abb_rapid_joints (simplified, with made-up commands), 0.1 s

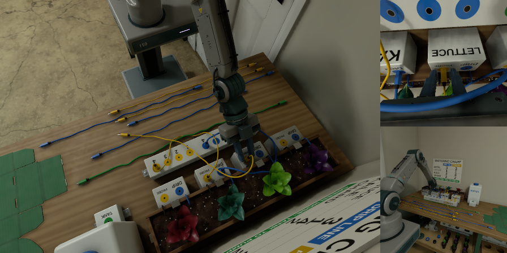R joints -9 48 -6 87 -11 -1 17, 798 54 93, 72 1 -70, -2 100 -1, 26. Torso joints 458. Camera 891 -186 714, -37 18 -91, 43 90 0
MoveAbsJ [-9.3,48.4,-6.3,87.5,-10.9,-1.4,16.6], v10, fine, tool0;
g_MoveTo 26.0;
Set_torso [458.0];

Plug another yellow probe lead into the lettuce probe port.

MoveAbsJ [-8.8,47.7,-5.7,87.8,-11.0,-0.5,16.5], v30, fine, tool0;
